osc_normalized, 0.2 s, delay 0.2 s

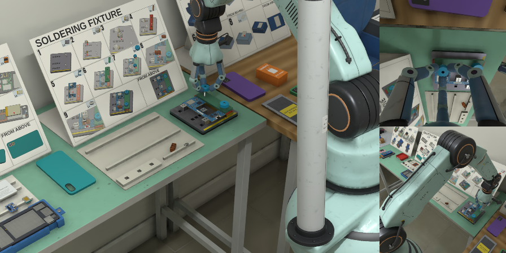R 527 -107 863, 0 1 -100, -89 47 1, 20, tips 0 -18 146, 16 9 146, -15 8 146. Base. Camera -574 972 1841, 59 -55 -59, -68 -74 1

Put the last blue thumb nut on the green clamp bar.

[0.001, 0.007, -0.009, -0.004, 0.005, 0.000, 0.93, 0.000, 0.000, 0.000, 0.000, 0.000, 0.000, 0.000, 0.000, 0.000, 0.000, 0.000, 0.000]
